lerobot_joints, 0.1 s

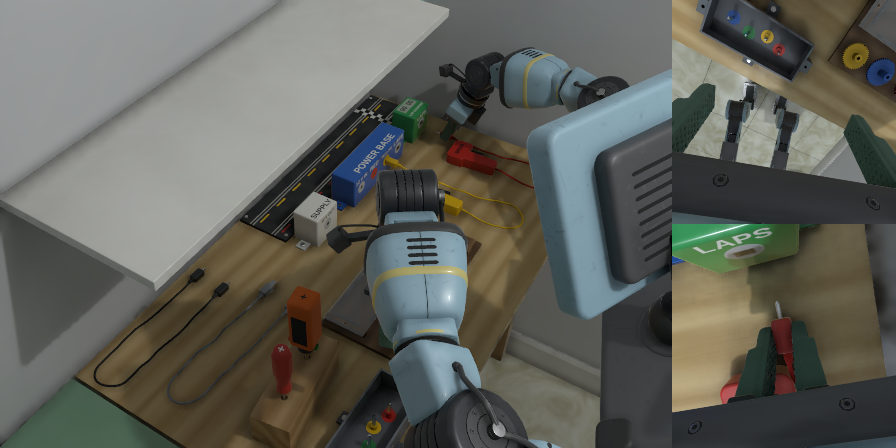R joints -32 111 35 44 126 -55 -18, 523 -764 32, 32 -11 -94, -30 -95 1, 15. L joints 152 7 -90 77 -64 100 -108, 499 -11 277, 0 0 -100, 0 -100 0, 110. Torso joints 289. Base. Camera 404 651 1083, 19 -69 -70, -96 -27 0
{"right_j1.pos": -31.8, "right_j2.pos": 111.1, "right_j3.pos": 34.8, "right_j4.pos": 44.4, "right_j5.pos": 126.0, "right_j6.pos": -54.9, "right_j7.pos": -18.2, "right_grip.pos": 13, "left_j1.pos": 152.2, "left_j2.pos": 7.5, "left_j3.pos": -89.7, "left_j4.pos": 76.8, "left_j5.pos": -63.9, "left_j6.pos": 99.8, "left_j7.pos": -108.3, "left_grip.pos": 100, "t1.pos": 289.3, "forward.pos": 0.0, "left.pos": 0.0, "turn_left.pos": 0.0}

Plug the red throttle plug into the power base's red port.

{"right_j1.pos": -18.6, "right_j2.pos": 111.4, "right_j3.pos": 27.4, "right_j4.pos": 51.7, "right_j5.pos": 120.9, "right_j6.pos": -57.6, "right_j7.pos": -11.3, "right_grip.pos": 6, "left_j1.pos": 152.3, "left_j2.pos": 7.5, "left_j3.pos": -89.6, "left_j4.pos": 76.7, "left_j5.pos": -63.8, "left_j6.pos": 99.8, "left_j7.pos": -108.3, "left_grip.pos": 100, "t1.pos": 288.7, "forward.pos": 0.2, "left.pos": -0.1, "turn_left.pos": 0.0}
